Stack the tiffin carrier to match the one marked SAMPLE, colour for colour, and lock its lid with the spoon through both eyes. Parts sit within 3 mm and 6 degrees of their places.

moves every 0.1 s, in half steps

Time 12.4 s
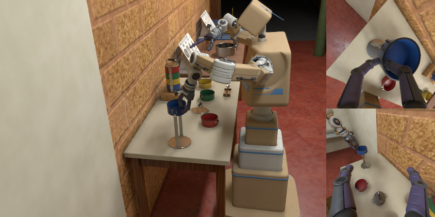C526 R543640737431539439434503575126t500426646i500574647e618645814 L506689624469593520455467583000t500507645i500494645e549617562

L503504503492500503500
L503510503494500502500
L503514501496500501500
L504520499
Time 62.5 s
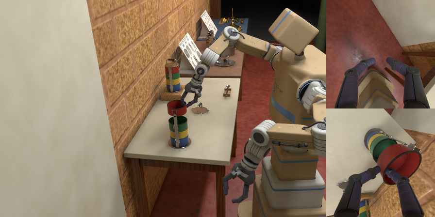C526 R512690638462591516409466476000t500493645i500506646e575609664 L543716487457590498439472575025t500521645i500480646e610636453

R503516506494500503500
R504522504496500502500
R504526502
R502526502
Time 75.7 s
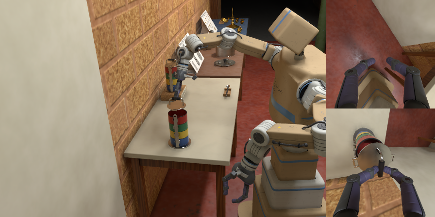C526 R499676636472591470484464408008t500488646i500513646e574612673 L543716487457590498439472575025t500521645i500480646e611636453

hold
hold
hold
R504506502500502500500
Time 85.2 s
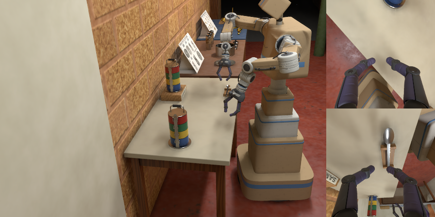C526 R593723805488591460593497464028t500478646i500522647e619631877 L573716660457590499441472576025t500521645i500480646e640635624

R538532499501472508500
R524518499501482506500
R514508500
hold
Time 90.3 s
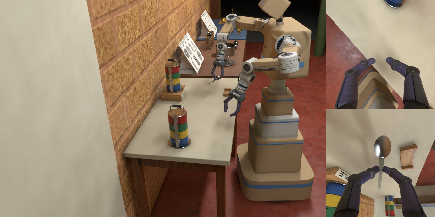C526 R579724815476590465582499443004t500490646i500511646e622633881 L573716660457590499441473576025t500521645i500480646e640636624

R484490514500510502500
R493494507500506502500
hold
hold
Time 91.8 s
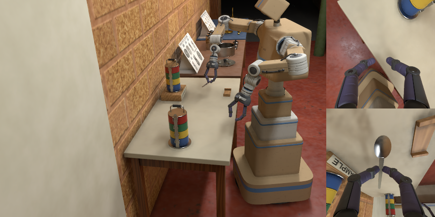C526 R562722797478590463585500448004t500490646i500511646e604633869 L579716641457590494433473569025t500521645i500480646e647636615

B528533568
B530536573
B531538578
B532540581
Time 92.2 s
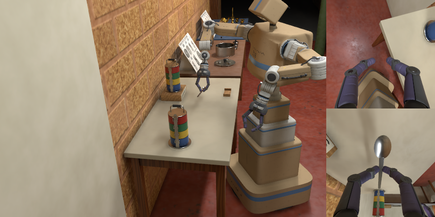C526 R545722757486590459595500467004t500490646i500511646e572633838 L594716608459590485420473553025t500521645i500480646e666636598

B533540581
B532539579
B529535572
B526532566
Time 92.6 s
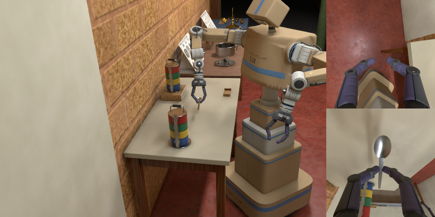C526 R536722713495590458599500489004t500490646i500511646e544633797 L617716578464590477410472534025t500521645i500480646e690636584

B524528558
B520523547
B515517536
B509511523
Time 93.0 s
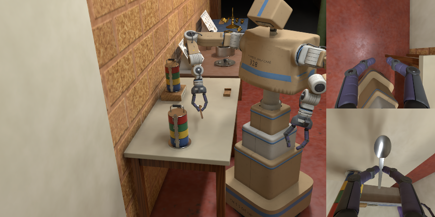C526 R535722687501591457600500501004t500490646i500511646e532633768 L632717563467590473407472522025t500521645i500480646e706636578

hold
hold
hold
hold
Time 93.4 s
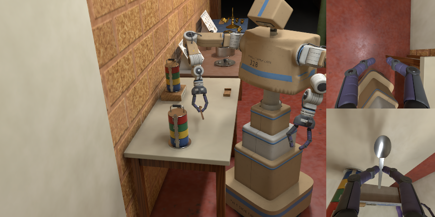C526 R536722686501590457600500502004t500490646i500511646e530633764 L634716563467590472406472521025t500521645i500480646e708636577

hold
hold
hold
hold
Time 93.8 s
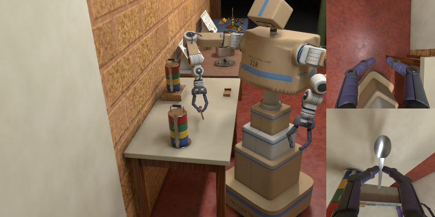C526 R536722685501590457600500502004t500490646i500511646e530633764 L634716563467590472406472521025t500521645i500480646e708636577

R493486503500504500500
R483472501501508498500
R470454503502512497500
R458440502502518497500
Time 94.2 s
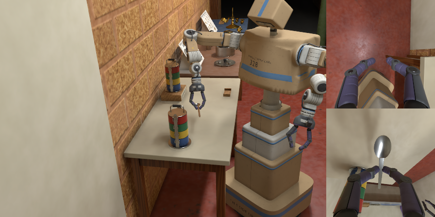C526 R531716686500591458600498496004t500490646i500511646e531630765 L634716563467590472406472521025t500521645i500480646e708636577

R450428502505522496500
R448424501505522496500
R455430500502520497500
R463444503502516497500
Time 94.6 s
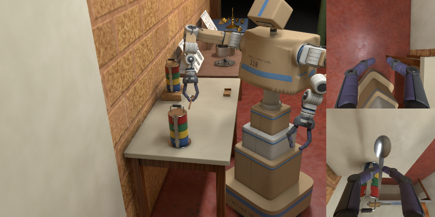C526 R521702685496592460598496481004t500490646i500511646e532623766 L634716563467590472406472521025t500521645i500480646e708636577

R473460502502512497500
R483472501501508498500
R492486502
hold
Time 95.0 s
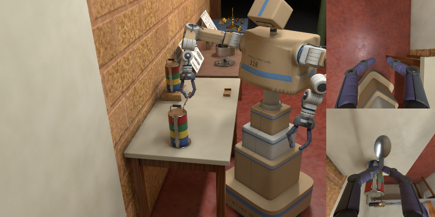C526 R518697685496592461597495476004t500490646i500511646e533620765 L634716563467590472406473521025t500521645i500480646e708636577

hold
hold
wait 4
R493494500502500501500
R485490498502500504500
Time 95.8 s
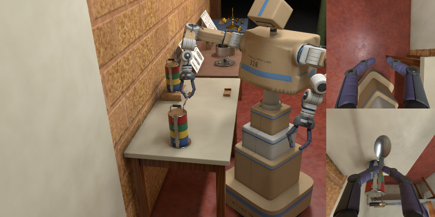C526 R516697685495592462597495476004t500490646i500511646e533620764 L634716563467590472406473521025t500521645i500480646e708636577

R477488495504500505500e504484474
R475488494506500506500
R481490493504500505500
R491492492
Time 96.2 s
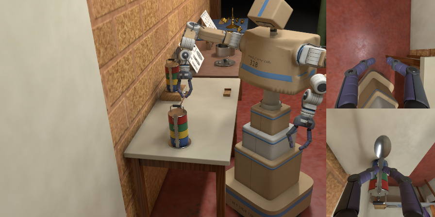C526 R512695683492593465597499476004t500490646i500511646e534617760 L634716563467590472406473521025t500521645i500480646e708636577

R496496495501500503500
hold
hold
hold
R502498501
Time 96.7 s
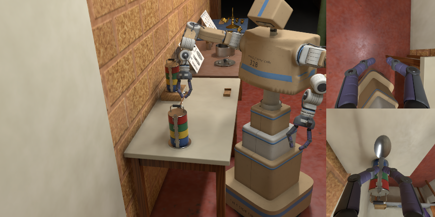C526 R512695683491593465597500476004t500490646i500511646e534617759 L634716563467590472406472521025t500521645i500480646e708636577

R499496497
R499496494
R499498494
R500498493
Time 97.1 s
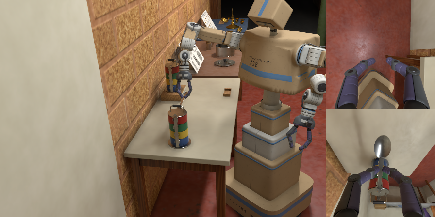C526 R511695681491593465597500476004t500490646i500511646e534617757 L634716563467590472406472521025t500521645i500480646e708636577

R499496494
R499496494
R499498494
R500498496
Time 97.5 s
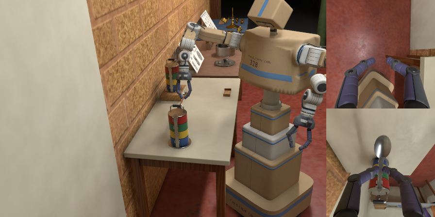C526 R511695679491593465597500476004t500490646i500511646e534617755 L634716563467590472406473521025t500521645i500480646e708636577

hold
hold
hold
R498498492
R495498478
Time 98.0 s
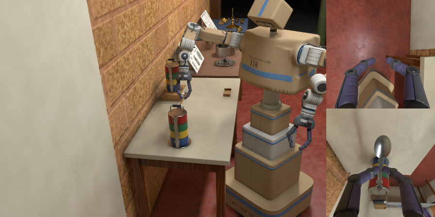C526 R510695678491593465597500476004t500490646i500511646e534617754 L634716563467590472406472521025t500521645i500480646e708636577

R491498461
R487496449
R485496444
R485496444
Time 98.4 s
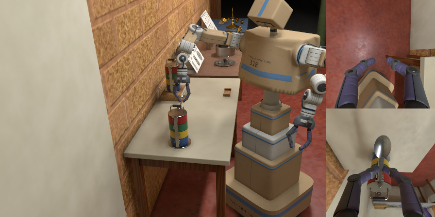C526 R507695667492593465597500476004t500490646i500511646e536618743 L634716563467590472406473521025t500521645i500480646e708636577

R486498447
R486496454
R492498464
R495496478
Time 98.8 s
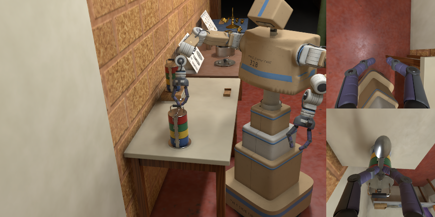C526 R505695658492593465597500476004t500490646i500511646e540620730 L634716563467590472406473521025t500521645i500480646e708636577

R498496492
hold
hold
hold
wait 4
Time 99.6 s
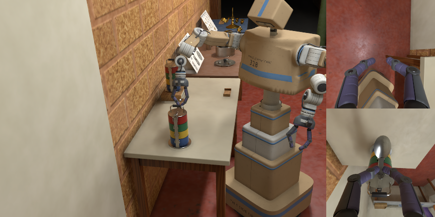C526 R504695656491593465597500476004t500490646i500511646e540620728 L634716563467590472406472521025t500521645i500480646e708636577

R502498504497502501500
R504498505496502500500
R503498502
R501498498497500501500
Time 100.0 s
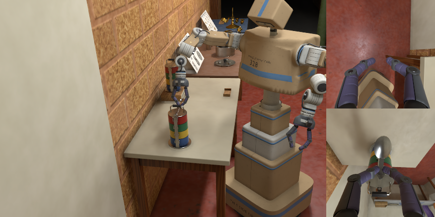C526 R505695656491593463597499475004t500490646i500511646e540621730 L634716563467590472406472521025t500521645i500480646e708636577

R500498493
R500498493
R499498494
R499496494
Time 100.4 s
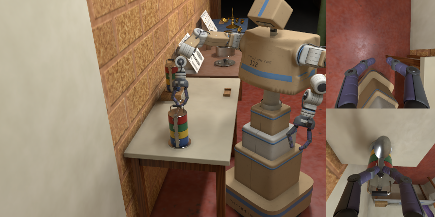C526 R504695654491592463597500475004t500490646i500511646e540621728 L634716563467590472406472521025t500521645i500480646e708636577

R500496496
R499496494
R499498494
R504498505
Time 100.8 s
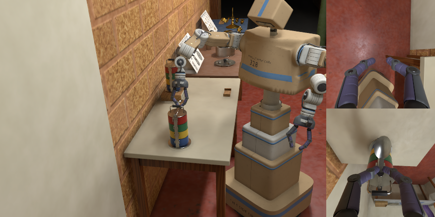C526 R504695653491592463597500475004t500490646i500511646e542622725 L634716563467590472406472521025t500521645i500480646e708636577

R505498508
hold
hold
hold
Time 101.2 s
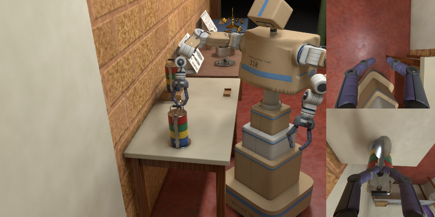C526 R504695653491592463597500475004t500490646i500511646e541622726 L634716563467590472406472521025t500521645i500480646e708636577

hold
hold
R500496500
R499496497500498500500
hold
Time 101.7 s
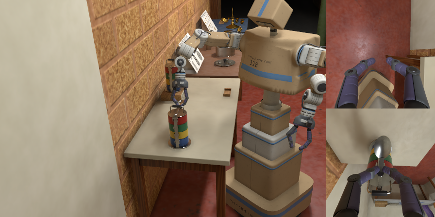C526 R504695653491592463597500475004t500490646i500511646e542622725 L634716563467590472406472521025t500521645i500480646e708636577

R502498504500500500500
hold
hold
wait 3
Rt500510496i500483492
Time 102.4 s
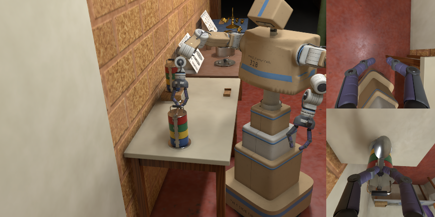C526 R504695653491592463597500476004t500490646i500511646e542622725 L634716563467590472406472521025t500521645i500480646e708636577

Rt500504498i500493497
Rt500499500i500501500
Rt500497500i500503500
Rt500495500i500505500
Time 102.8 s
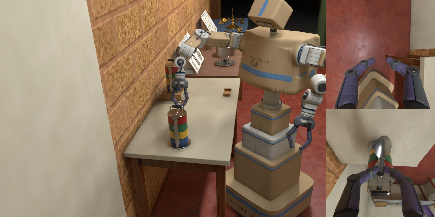C526 R504695653491592463597500476008t500488646i500513647e542622725 L634716563467590472406472521025t500521645i500480646e708636577

Rt500492500i500507500
Rt500492500
Rt500496500i500503500
hold
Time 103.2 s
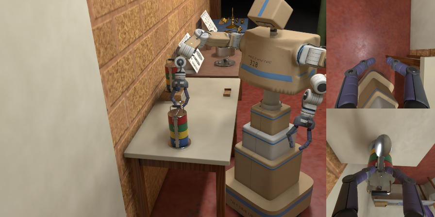C526 R504695653491592463597500476022t500480646i500519647e542622725 L634716563467590472406472521025t500521645i500480646e708636577

Rt500501500
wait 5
R503498507
hold
hold
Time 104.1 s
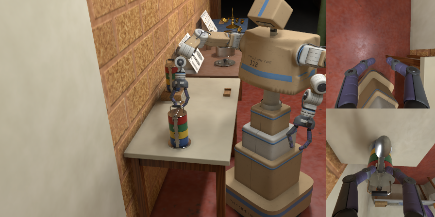C526 R504695653491592463597500476022t500481646i500519647e541622726 L634716563467590472406472521025t500521645i500480646e708636577

hold
R505486508
R508476517
R520476540
R529486563
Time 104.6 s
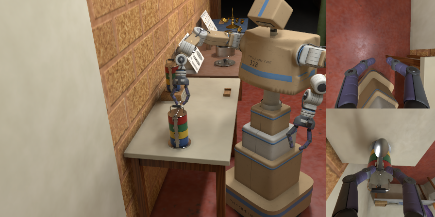C526 R506692656491592463597500476022t500481646i500519647e540619731 L634716563467590472406472521025t500521645i500480646e708636577

R537492577
R540498579
R536504567
R528512550
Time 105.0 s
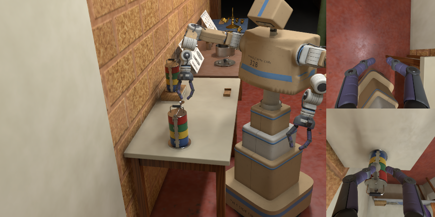C526 R513692671490592463597500475022t500481646i500519647e535617749 L634716563467590472406472521025t500521645i500480646e708636577

R516518527
R505520508
R502514501
hold
